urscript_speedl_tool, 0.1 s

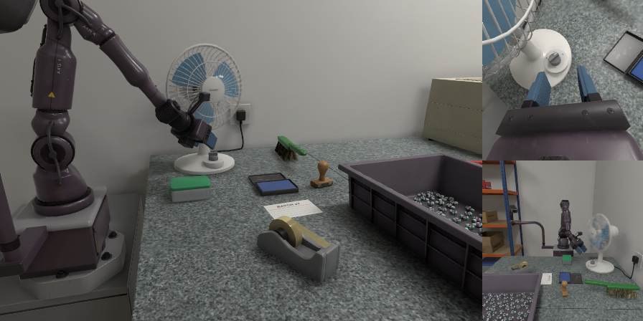R -110 239 906, 40 60 69, 87 0 -50, 48. Camera 361, 0 32 95, 100 0 0

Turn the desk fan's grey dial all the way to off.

speedl(in_tool([-0.006, -0.009, 0.012, 0.01, 0.05, -0.01]), a=5)
rq_move(125)
